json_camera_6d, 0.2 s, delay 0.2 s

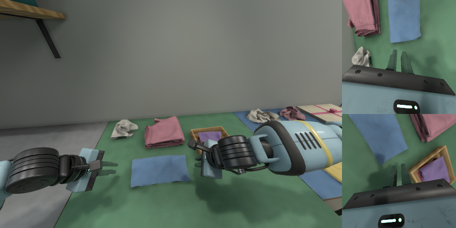R 108 192 457, -24 47 85, 18 -84 52, 13. L -218 202 425, 37 39 84, -14 92 -37, 13. Base. Head -6 34. Camera 502, 0 -83 -56
{"right": {"position": [0.108, 0.192, 0.457], "rotation": [-0.954, -0.278, -0.116, 0.181, -0.837, 0.516], "gripper": 0.013}, "left": {"position": [-0.218, 0.202, 0.425], "rotation": [0.919, -0.020, -0.393, -0.136, 0.920, -0.367], "gripper": 0.013}, "base": [0.000, 0.000, 0.000], "head": [-0.098, 0.600]}

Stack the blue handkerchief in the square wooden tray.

{"right": {"position": [0.105, 0.181, 0.461], "rotation": [-0.895, -0.433, 0.108, 0.412, -0.708, 0.574], "gripper": 0.013}, "left": {"position": [-0.231, 0.170, 0.426], "rotation": [0.879, 0.200, -0.432, -0.372, 0.856, -0.360], "gripper": 0.013}, "base": [0.000, 0.000, 0.000], "head": [-0.098, 0.599]}
